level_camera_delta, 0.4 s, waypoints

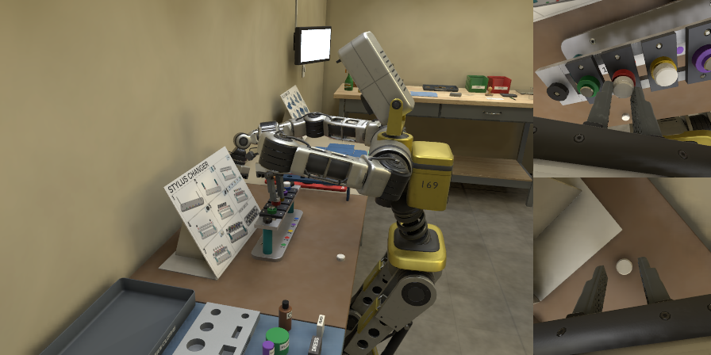R -142 645 1552, -24 94 -24, -70 0 72, 40. L 34 545 1292, 12 98 -12, 71 0 70, 24. Base. Camera 707, 0 35 94, 100 0 0

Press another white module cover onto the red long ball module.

R501525500500500500500 L500508500500500500513 B500500500
